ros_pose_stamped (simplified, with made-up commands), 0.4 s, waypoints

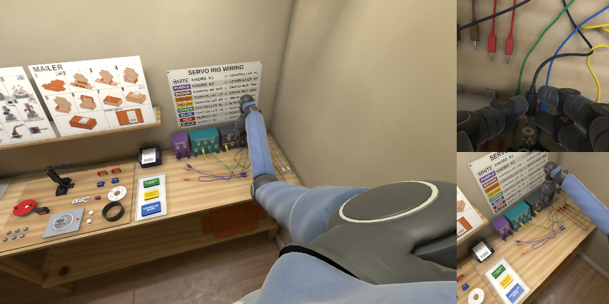R 856 -652 108, 0 0 -100, 27 96 0, 8, tips 0 -17 176, 15 14 178, -15 12 178. Base. Head -34 45. Camera 125 -53 943, 59 -39 -71, -55 -83 0
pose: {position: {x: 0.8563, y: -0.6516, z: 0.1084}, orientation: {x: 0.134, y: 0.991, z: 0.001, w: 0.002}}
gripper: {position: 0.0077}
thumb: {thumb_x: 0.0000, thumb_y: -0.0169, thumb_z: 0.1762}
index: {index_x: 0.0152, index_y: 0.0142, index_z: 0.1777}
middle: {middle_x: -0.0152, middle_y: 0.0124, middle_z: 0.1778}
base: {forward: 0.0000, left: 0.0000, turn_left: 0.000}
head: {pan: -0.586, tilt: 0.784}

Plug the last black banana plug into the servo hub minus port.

pose: {position: {x: 0.8683, y: -0.6543, z: 0.1086}, orientation: {x: 0.133, y: 0.991, z: 0.000, w: 0.001}}
gripper: {position: 0.0000}
thumb: {thumb_x: 0.0000, thumb_y: -0.0083, thumb_z: 0.1730}
index: {index_x: 0.0152, index_y: 0.0086, index_z: 0.1757}
middle: {middle_x: -0.0152, middle_y: 0.0064, middle_z: 0.1755}
head: {pan: -0.584, tilt: 0.784}
